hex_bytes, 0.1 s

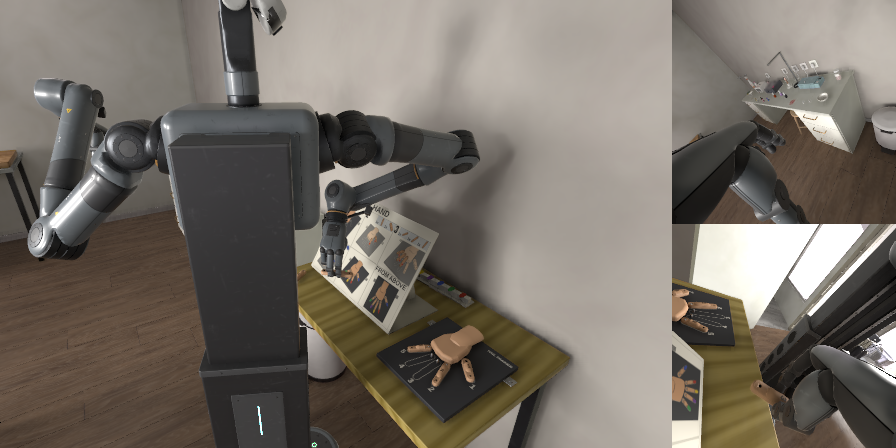R 5 555 896, -1 100 0, -22 0 -98, 11, tips 17 32 123, 25 59 125, 6 61 124, -13 42 56. L -662 275 1029, 0 100 0, 10 0 -99, 96, tips 17 13 122, 29 -106 123, 6 -107 125, -18 -107 121. Base. Camera 716, 0 42 91, 100 0 0

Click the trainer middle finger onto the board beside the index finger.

88583B7EE7E98058CAFFF800800800800800800800800800800800800800800800800800800000800800800800800800800800800800800800800800800
